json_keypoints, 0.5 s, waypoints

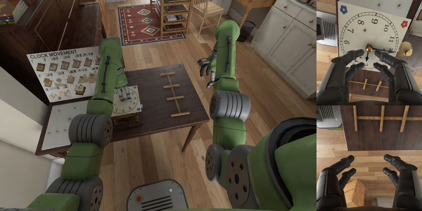R 571 -395 213, 0 0 -100, 100 0 0, 70, tips 19 -43 147, 18 43 147, -18 43 147, -18 -43 147. L 606 63 175, 0 0 -100, 99 17 0, 23, tips 18 19 147, 18 -20 147, -18 -20 146, -18 20 147. Base. Camera 105 -17 747, 55 -12 -82, -21 -98 0
{"right": {"points": [570.4, -395.1, 333.4, 525.7, -395.3, 213.4, 615.3, -395.0, 213.4], "thumb": [18.6, -42.7, 146.9], "index": [18.4, 42.8, 147.3], "middle": [-18.4, 43.0, 146.9], "ring": [-18.4, -42.9, 147.0]}, "left": {"points": [605.9, 62.8, 295.0, 627.2, 66.8, 175.0, 584.5, 59.4, 175.0], "thumb": [18.0, 19.5, 146.8], "index": [18.4, -19.8, 146.5], "middle": [-18.4, -19.6, 146.5], "ring": [-18.4, 19.8, 146.9]}, "base": [0.0, 0.0, 0.000]}

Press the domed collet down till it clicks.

{"right": {"points": [570.1, -396.9, 333.2, 525.7, -395.4, 213.0, 615.5, -395.2, 213.4], "thumb": [18.6, -42.5, 146.9], "index": [18.4, 43.4, 147.5], "middle": [-18.4, 42.9, 147.1]}, "left": {"points": [606.5, 66.1, 318.4, 630.5, 70.5, 198.2, 581.0, 61.9, 198.5], "thumb": [18.0, 23.5, 146.8], "index": [18.4, -22.8, 146.5], "middle": [-18.4, -22.6, 146.5], "ring": [-18.4, 22.8, 146.9]}, "base": [-0.3, 0.1, 0.000]}
